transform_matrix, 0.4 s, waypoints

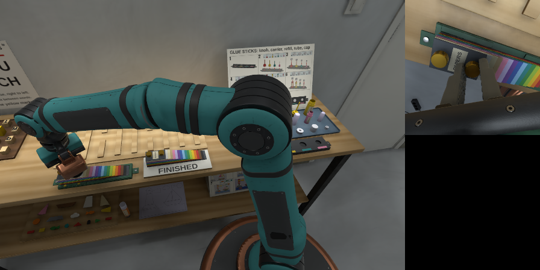R 441 624 842, 0 0 -100, 46 -89 0, 20. Camera -89 344 1448, 67 -21 -71, -27 -96 2
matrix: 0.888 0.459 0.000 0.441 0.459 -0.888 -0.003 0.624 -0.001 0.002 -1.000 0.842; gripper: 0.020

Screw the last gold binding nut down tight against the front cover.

matrix: 0.871 -0.491 0.004 0.442 -0.491 -0.871 -0.007 0.624 0.006 0.004 -1.000 0.842; gripper: 0.014
